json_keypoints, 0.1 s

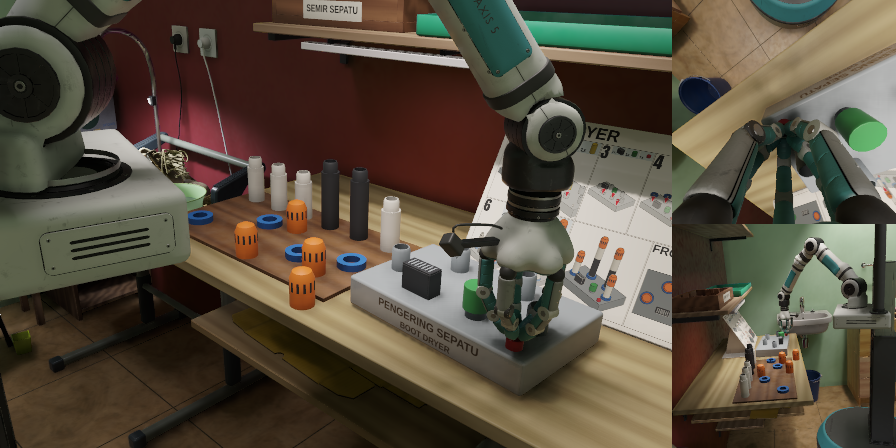R 536 -220 850, 0 0 -100, 95 33 0, 7, tips 0 -11 147, 13 -4 147, 7 9 148, -7 9 148, -12 -3 148. Base. Camera -1 -692 1254, 47 80 -37, 87 -50 1
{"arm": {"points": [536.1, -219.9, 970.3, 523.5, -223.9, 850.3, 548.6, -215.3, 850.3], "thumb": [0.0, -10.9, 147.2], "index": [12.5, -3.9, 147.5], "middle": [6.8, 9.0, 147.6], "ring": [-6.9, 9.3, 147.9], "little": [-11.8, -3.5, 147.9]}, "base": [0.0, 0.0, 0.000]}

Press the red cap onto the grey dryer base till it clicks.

{"arm": {"points": [536.6, -219.5, 962.3, 527.0, -222.4, 842.3, 545.9, -215.9, 842.3], "thumb": [0.0, -4.5, 146.2], "index": [5.6, -1.9, 147.0], "middle": [1.8, 3.1, 148.6], "ring": [-1.9, 2.8, 148.9], "little": [-3.8, -1.5, 148.4]}}
